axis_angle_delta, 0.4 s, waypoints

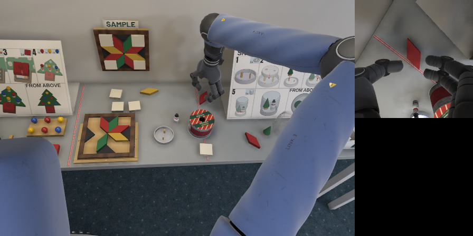R 844 -157 46, 0 0 -100, -57 -82 0, 41, tips 0 -32 159, 15 31 161, -15 31 160. Base. Camera 78 -155 859, 59 8 -80, 23 -97 7

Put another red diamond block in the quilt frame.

position: 0.0 0.0 -3.0; gripper: 3.3; thumb: 0.0 0.5 -0.1; index: 0.0 -0.3 -0.1; middle: 0.0 -0.3 -0.1
base: 0.0 0.0 0.0
